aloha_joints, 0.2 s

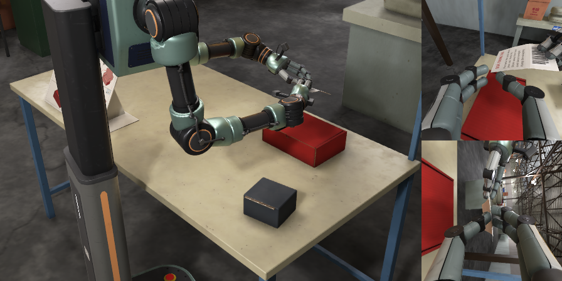R joints 2 -3 88 74 -44 -75, 601 -63 257, 72 67 -16, 17 5 98, 0, tips 0 -8 145, 12 5 147, -12 7 146. L joints 27 -3 60 64 -60 9, 667 26 233, 46 -80 -38, -87 -50 0, 12, tips 0 15 145, 12 -14 147, -12 -14 147. Torso joints 872. Base. Camera -401 -1329 1048, 39 76 -52, 88 -47 -3
[0.474, -0.048, 1.039, 1.114, -1.043, 0.164, 0.09, 0.000, 0.015, 0.145, 0.012, -0.014, 0.147, -0.012, -0.014, 0.147, 0.043, -0.047, 1.534, 1.289, -0.762, -1.318, 0.00, 0.000, -0.008, 0.145, 0.012, 0.005, 0.147, -0.012, 0.007, 0.146, 0.872, 0.000, 0.000, 0.000]

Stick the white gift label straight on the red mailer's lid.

[0.469, -0.062, 1.051, 1.090, -1.040, 0.174, 0.10, 0.000, 0.015, 0.146, 0.012, -0.014, 0.147, -0.012, -0.014, 0.147, 0.039, -0.028, 1.537, 1.316, -0.762, -1.321, 0.00, 0.000, -0.003, 0.142, 0.012, 0.001, 0.145, -0.012, 0.005, 0.145, 0.872, 0.005, 0.035, -0.025]
